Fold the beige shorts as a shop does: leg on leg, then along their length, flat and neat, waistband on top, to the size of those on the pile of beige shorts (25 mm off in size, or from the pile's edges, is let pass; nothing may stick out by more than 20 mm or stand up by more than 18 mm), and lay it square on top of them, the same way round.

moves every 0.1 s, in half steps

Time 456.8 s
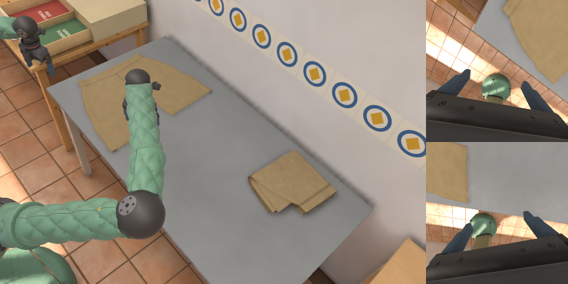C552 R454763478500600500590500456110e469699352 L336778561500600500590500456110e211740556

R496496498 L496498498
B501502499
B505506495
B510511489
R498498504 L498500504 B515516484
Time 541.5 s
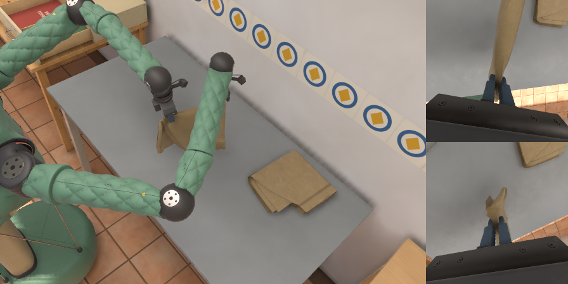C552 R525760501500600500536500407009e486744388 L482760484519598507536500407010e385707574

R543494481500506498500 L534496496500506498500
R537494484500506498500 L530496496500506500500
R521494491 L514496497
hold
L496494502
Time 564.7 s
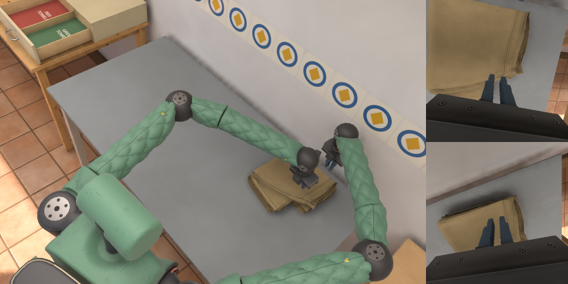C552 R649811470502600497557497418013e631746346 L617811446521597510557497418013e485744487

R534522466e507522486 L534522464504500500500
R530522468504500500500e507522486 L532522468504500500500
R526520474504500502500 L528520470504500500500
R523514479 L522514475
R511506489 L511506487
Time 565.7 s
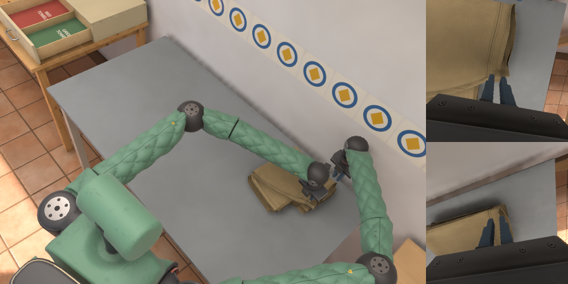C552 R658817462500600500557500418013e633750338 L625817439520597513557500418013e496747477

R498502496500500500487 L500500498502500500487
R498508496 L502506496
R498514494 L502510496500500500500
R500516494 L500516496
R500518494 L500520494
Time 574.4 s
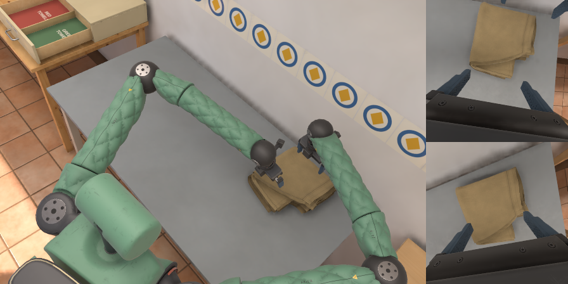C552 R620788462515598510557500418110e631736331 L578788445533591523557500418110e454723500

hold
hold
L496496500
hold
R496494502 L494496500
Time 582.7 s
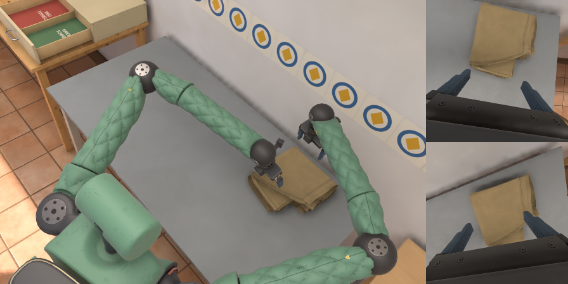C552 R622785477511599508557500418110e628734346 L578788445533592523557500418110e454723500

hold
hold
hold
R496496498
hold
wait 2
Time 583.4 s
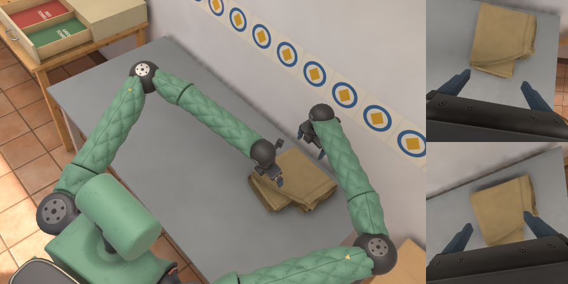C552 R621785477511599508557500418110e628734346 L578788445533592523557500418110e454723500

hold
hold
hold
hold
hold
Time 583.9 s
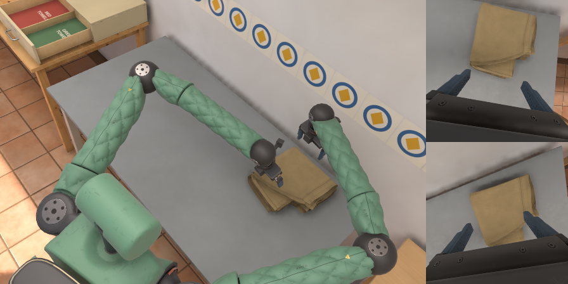C552 R621786477511599508557500418110e628734346 L578788446533592523557500418110e454723500

done
